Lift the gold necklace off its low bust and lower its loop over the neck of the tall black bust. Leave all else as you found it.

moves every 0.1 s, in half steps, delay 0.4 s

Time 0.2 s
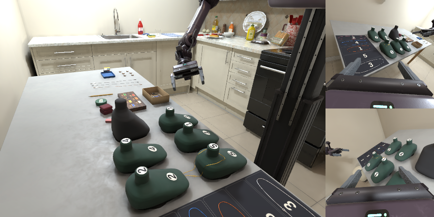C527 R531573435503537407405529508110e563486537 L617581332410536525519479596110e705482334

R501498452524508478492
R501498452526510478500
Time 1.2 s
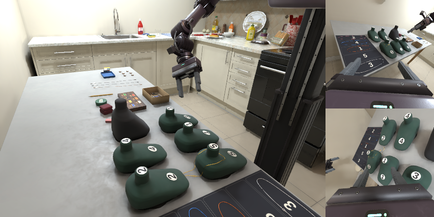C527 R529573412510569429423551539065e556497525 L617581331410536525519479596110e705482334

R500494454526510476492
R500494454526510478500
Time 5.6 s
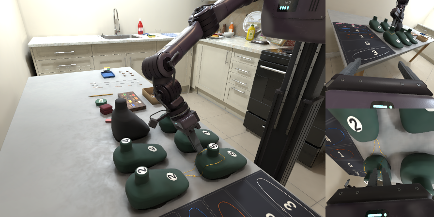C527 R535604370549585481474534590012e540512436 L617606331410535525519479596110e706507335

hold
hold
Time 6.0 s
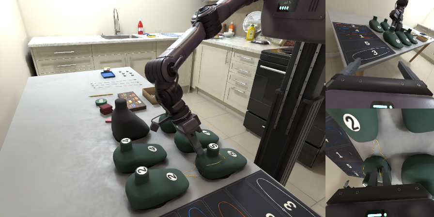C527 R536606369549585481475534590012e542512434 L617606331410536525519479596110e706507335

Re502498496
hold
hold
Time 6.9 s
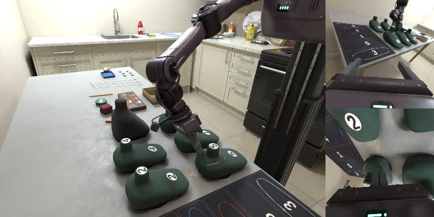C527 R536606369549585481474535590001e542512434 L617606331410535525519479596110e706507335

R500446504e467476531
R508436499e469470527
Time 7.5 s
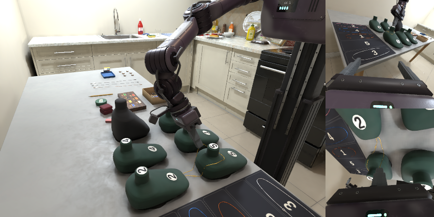C527 R535598369549585481474534590000e534509442 L617606331410536525519479596110e706507335

Re501494494
R502498502
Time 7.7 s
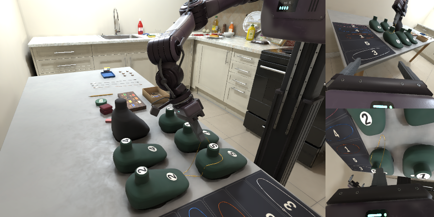C527 R536591368549585481474534590000e531505445 L617606331410535525519479596110e706507335

hold
hold
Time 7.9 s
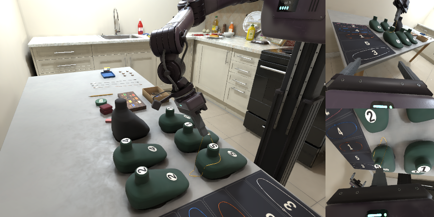C527 R537586368549585482474534590000e529502446 L617606331410535525519479596110e706507335

hold
R501498506
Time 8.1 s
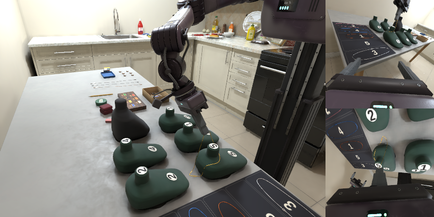C527 R537586368549585482475534590000e529502446 L617606331410535525519479596110e706507335

R503498506
hold
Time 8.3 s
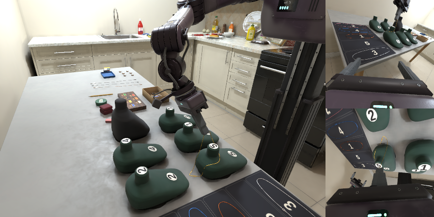C527 R537585367549585482475534590000e529502446 L617606331410536525519479596110e706507335

hold
R500498504
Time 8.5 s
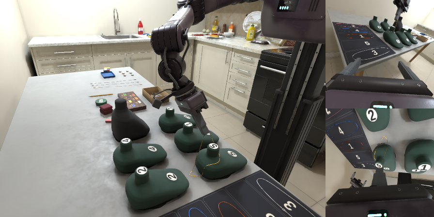C527 R537585367549585482474534590000e529502446 L617606331410535525519479596110e706507335

hold
hold
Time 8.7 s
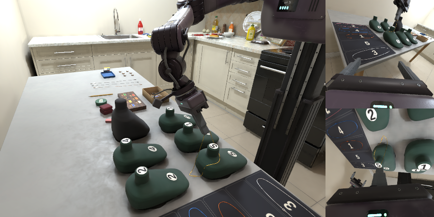C527 R538585368549585482474534590000e529502447 L617606331410535525519479596110e706507335

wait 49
R502484500500508502500
R504470496500516504500e483486529
R509454495499522508500
R511444493497528510500
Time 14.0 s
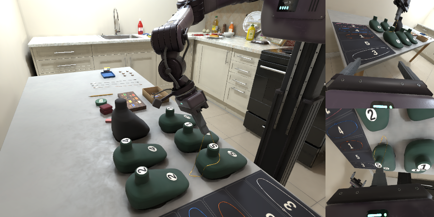C527 R538585368549585482474534590000e529502447 L617606331410535525519479596110e706507335

R509438491497530510500
R507438493497532510500
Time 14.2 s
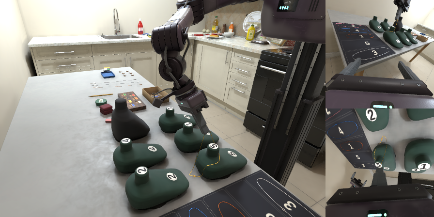C527 R538584368548585481476534591000e528502448 L617606331410535525519479596110e706507335

R501438494497532512500
R492438499497532512500
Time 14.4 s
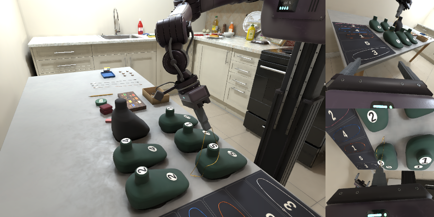C527 R538580367544587477483533593000e525500453 L617606331410535525519479596110e706507335

R479440506497532510500
R469444513497534510500
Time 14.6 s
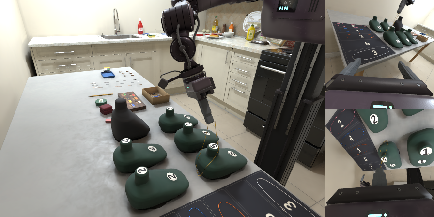C527 R539573366538588471493534594000e524499458 L617606331410535525519479596110e706507335

R454448520499534510500
R441448527499534512500
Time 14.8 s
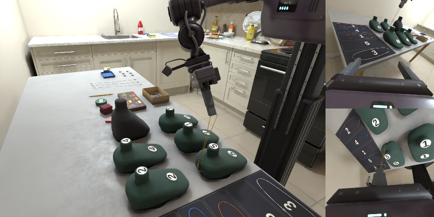C527 R539566365529589466503535594000e522498462 L617606331410535525519479596110e706507335

R435448532497534512500
R431452534497534512500e493468533
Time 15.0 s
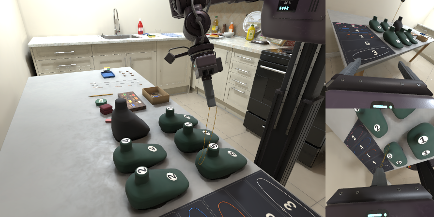C527 R537560365521590461513537592000e521497466 L617606331410535525519479596110e706507335

R424456535497534512500e493452533
R422460537499534512500
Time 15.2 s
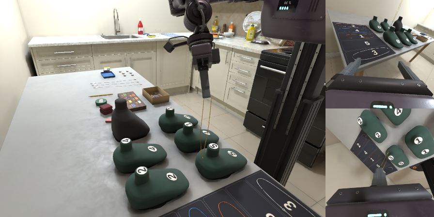C527 R532554366512590459523538590000e521495469 L617606331410535525519479596110e706507335

R416468540499534512500
R410476542497532512500
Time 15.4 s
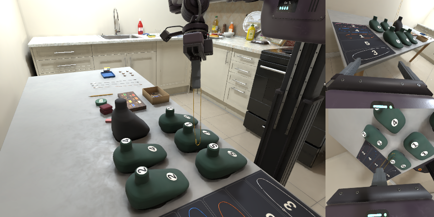C527 R525549370503590457533540585000e520492473 L617606331410535525519479596110e706507335

R405484543497530510500
R405492545499528510500
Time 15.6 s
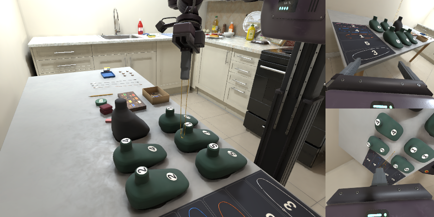C527 R517544373493590456542543580000e519487477 L617606331410535525519479596110e706507335

R405496543499526510500
R407498543497526510500
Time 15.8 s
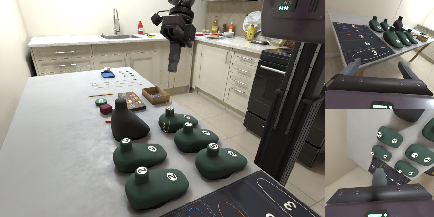C527 R507540377483589457550545574000e519484480 L617606331410535525519479596110e706507335

R407498543497526510500e500492516
R407498545499526510500
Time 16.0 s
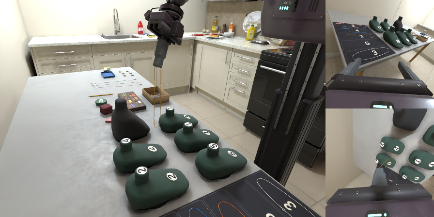C527 R497538381475588459557548567000e519484484 L617606331410535525519479596110e706507335

R407498543499526508500
R413506544497524508500
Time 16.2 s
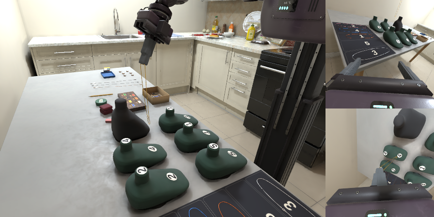C527 R484538387466586462563551559000e519484487 L617606331410535525519479596110e706507335

R431524546500520504500
R449542547502514500500
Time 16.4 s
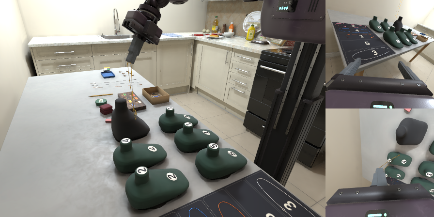C527 R473538392460584465566554552000e519483488 L617606331410536525519479596110e706507334

R472556542505508494500
R490562537505502492500
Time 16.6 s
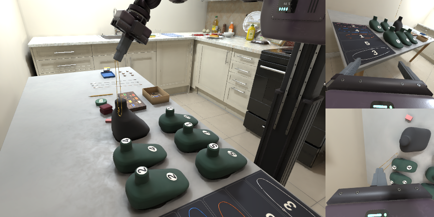C527 R465538395455584468569555547000e519483488 L617606331410536525519480596110e706507334

R500560526505500494500
R502558520503500494500
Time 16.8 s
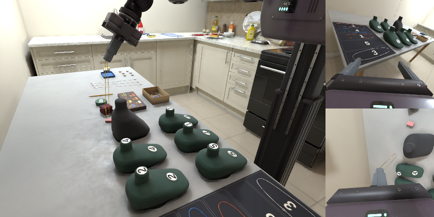C527 R457540400452583471572556541000e520484489 L617606331410536525519479596110e706507334

R505552513
R505546509
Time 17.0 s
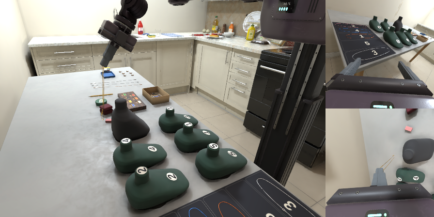C527 R453547404453584475574554540000e520485489 L617606331410536525519480596110e706507334

R504538504
R504532502
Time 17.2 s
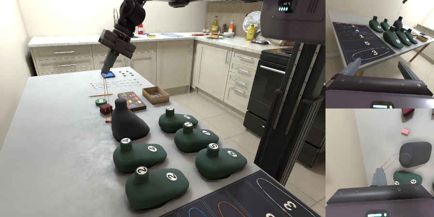C527 R453554407455586476575551541000e520488490 L617606331410536525519479596110e706507334

R504518502
hold
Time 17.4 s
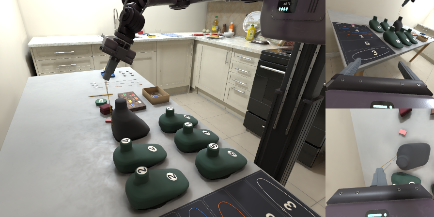C527 R453560409456587476576550541000e520490490 L617606331410536525519479596110e706507334

hold
hold
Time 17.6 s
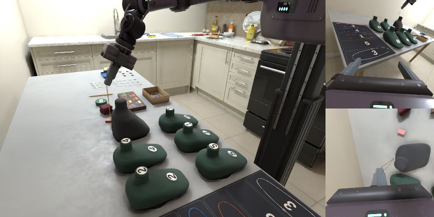C527 R454564409456587476576550541000e521492490 L617606331410536525519479596110e706507334

hold
hold
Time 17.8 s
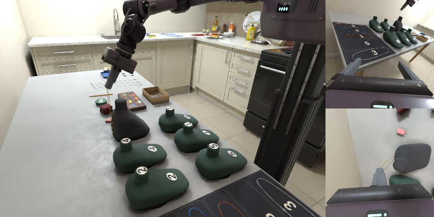C527 R454567409456587476576550541000e521493490 L617606331410536525519479596110e706507334

hold
hold
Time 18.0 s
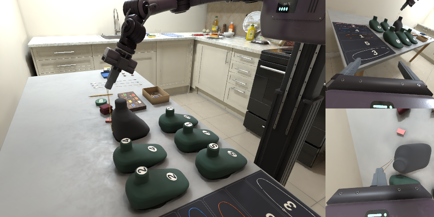C527 R454567409456587476576550541000e521493490 L617606331410536525519479596110e706507334

hold
hold
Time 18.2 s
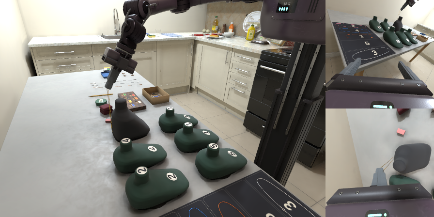C527 R454567409456587476576550541000e521493490 L617606331410536525519479596110e706507334

hold
hold
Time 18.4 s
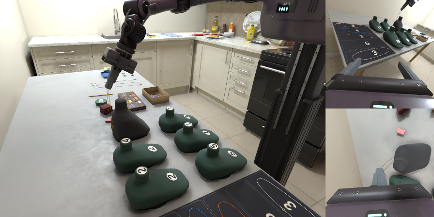C527 R454567409456587476576550541000e521493490 L617606331410536525519479596110e706507334

hold
hold
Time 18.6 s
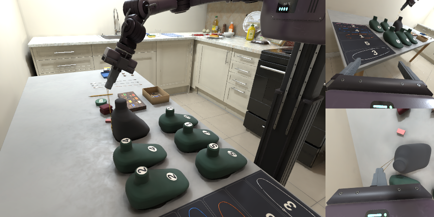C527 R454567409456587476576550541000e521493490 L617606331410536525519479596110e706507334

hold
hold
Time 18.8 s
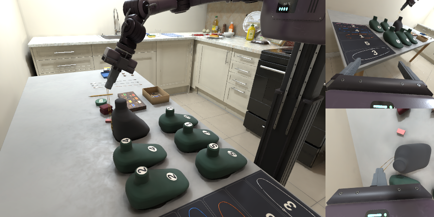C527 R454567409456587476576550541000e521493490 L617606331410536525519479596110e706507334

hold
hold
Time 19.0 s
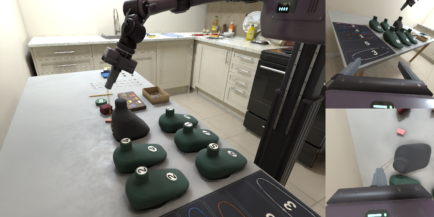C527 R454567409456587476576550541000e521493490 L617606331410536525519479596110e706507334

hold
hold
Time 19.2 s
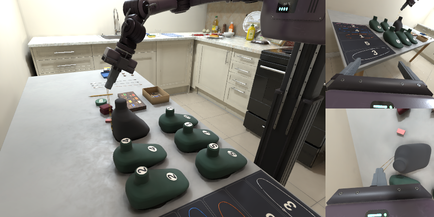C527 R454567409456587476576550541000e521493490 L617606331410536525519479596110e706507334

hold
hold
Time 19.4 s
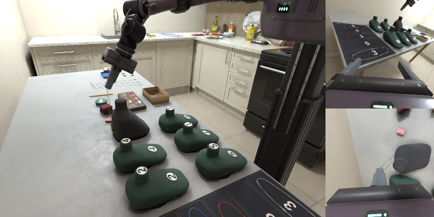C527 R454567409456587476576550541000e521493490 L617606331410536525519479596110e706507334

hold
hold
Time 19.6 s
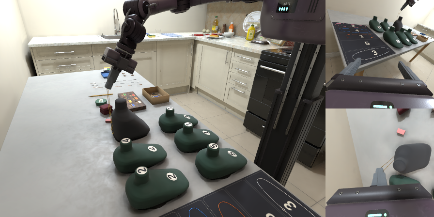C527 R454567409456587476576550541000e521493490 L617606331410536525519479596110e706507334

hold
hold
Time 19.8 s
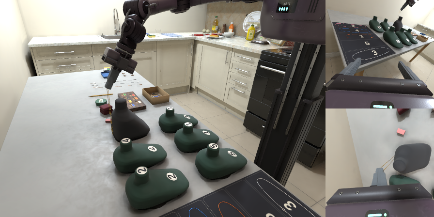C527 R454567409456587476576550541000e521493490 L617606331410536525519479596110e706507334

hold
hold
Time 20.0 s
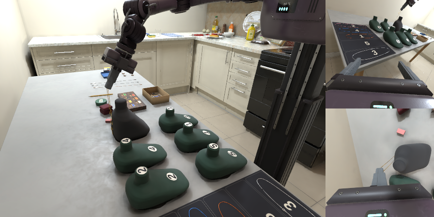C527 R454567409456587476576550541000e521493490 L617606331410536525519479596110e706507334

hold
hold
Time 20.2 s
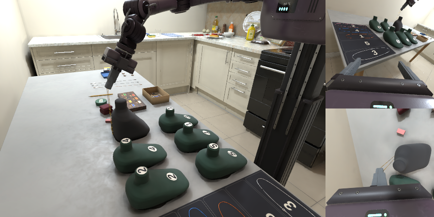C527 R454567409456587476576550541000e521493490 L617606331410536525519479596110e706507334

hold
hold
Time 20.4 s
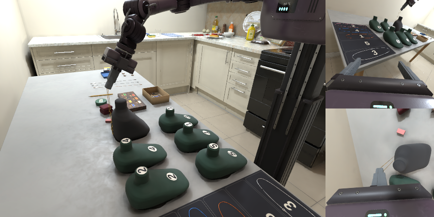C527 R454567409456587476576550541000e521493490 L617606331410536525519479596110e706507334

hold
hold
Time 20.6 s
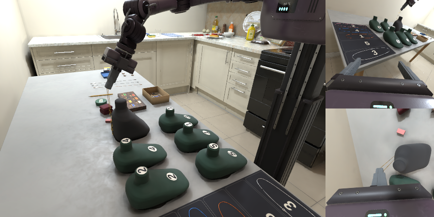C527 R454567409456587476576550541000e521493490 L617606331410536525519479596110e706507334

hold
hold
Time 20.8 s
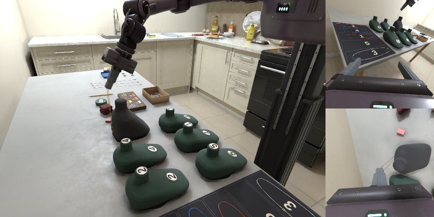C527 R454567409456587476576550541000e521493490 L617606331410536525519479596110e706507334

hold
hold
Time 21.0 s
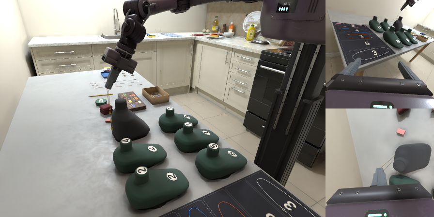C527 R454567409456587476576550541000e521493490 L617606331410536525519479596110e706507334

hold
hold
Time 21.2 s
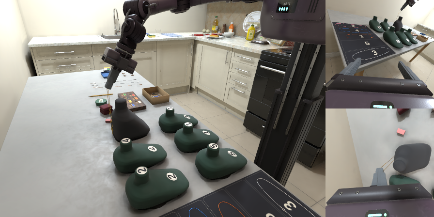C527 R454567409456587476576550541000e521493490 L617606331410536525519479596110e706507334

hold
hold
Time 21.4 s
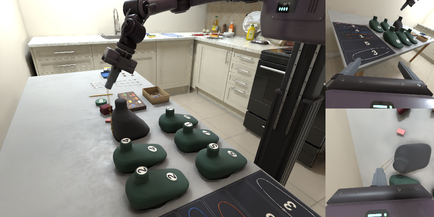C527 R454567409456587476576550541000e521493490 L617606331410536525519479596110e706507334

hold
hold
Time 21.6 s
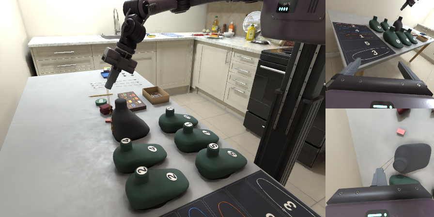C527 R454567409456587476576550541000e521493490 L617606331410536525519479596110e706507334

hold
hold
